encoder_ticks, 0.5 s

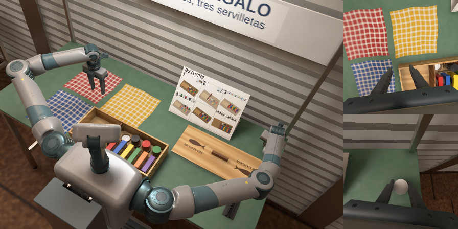R joints 82 49 -88 55 81 -63 18, 810 -554 44, 37 -6 -93, -17 -98 0, 47. L joints 113 67 -104 109 101 -94 41, 532 423 200, 0 -1 -100, 0 -100 1, 60. Torso joints 695. Base. Camera -314 -412 1390, 59 26 -77, 49 -87 8
2985,2604,1052,2674,2970,1332,2254,47,3339,2811,860,3286,3200,983,2516,60,695,0,0,2048

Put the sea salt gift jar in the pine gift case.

2985,2604,1052,2673,2971,1331,2253,41,3335,2833,871,3201,3181,953,2413,60,695,0,0,2048
